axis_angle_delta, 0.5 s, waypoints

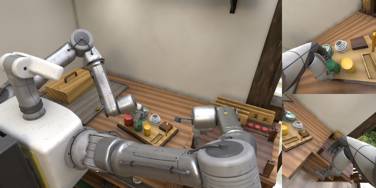R 446 -442 176, 0 0 -100, 100 9 0, 70, tips 12 8 134, 25 94 136, 6 94 135, -11 94 131. L 503 -115 77, 2 1 -100, -96 -27 -2, 49, tips 13 -18 134, 26 -83 136, 7 -83 135, -11 -46 62. Base. Camera -247 -572 866, 71 41 -57, 49 -87 -2

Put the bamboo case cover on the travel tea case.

right position: 0.0 0.0 0.0; gripper: 7.0; thumb: 0.0 -0.1 0.0; middle: 0.0 0.0 0.0; ring: 0.0 0.0 0.0
left position: 0.0 0.0 9.0; gripper: 5.7; thumb: 0.0 0.4 0.0; index: 0.0 -0.5 0.0; middle: 0.0 -0.3 0.0; ring: 0.0 0.3 0.8
base: 0.0 0.0 0.0
